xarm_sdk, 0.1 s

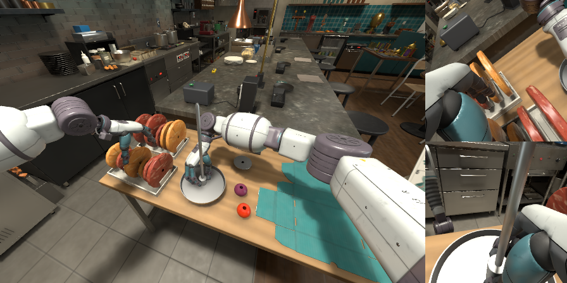R 606 93 56, -32 -24 -92, -65 76 3, 31, tips 22 31 154, 30 81 155, 5 83 154. L 641 361 182, 1 0 -100, -94 35 -1, 119, tips 21 14 152, 30 -130 153, 6 -130 155. Base. Head 6 41. Camera 222 9 623, 75 8 -66, 10 -99 0
right.set_servo_cartesian([606.0, 93.1, 56.0, 178.3, -23.6, -138.5])
right.set_gripper_position(222)
right.move_thumb(21.8, 30.5, 153.7)
right.move_index(30.0, 81.0, 154.5)
right.move_middle(5.4, 82.9, 154.1)
left.set_servo_cartesian([641.0, 360.7, 182.3, -179.6, 0.0, -110.6])
left.set_gripper_position(850)
left.move_thumb(21.2, 13.6, 151.9)
left.move_index(29.7, -130.3, 153.3)
left.move_middle(5.8, -129.8, 154.5)
base.move(0.0, 0.0, 0.0)
head.move(5.8, 41.3)

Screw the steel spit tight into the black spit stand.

right.set_servo_cartesian([606.7, 93.2, 55.6, 180.0, -23.8, -136.2])
right.set_gripper_position(195)
right.move_thumb(20.9, 30.2, 152.8)
right.move_index(30.0, 76.0, 154.5)
right.move_middle(5.4, 78.9, 154.1)
left.set_servo_cartesian([640.7, 360.8, 182.4, -179.5, 0.0, -110.6])
left.move_thumb(21.3, 13.7, 152.1)
left.move_index(29.6, -130.3, 153.6)
left.move_middle(5.9, -130.0, 154.5)
base.move(0.0, 0.2, 0.0)
head.move(5.9, 41.2)
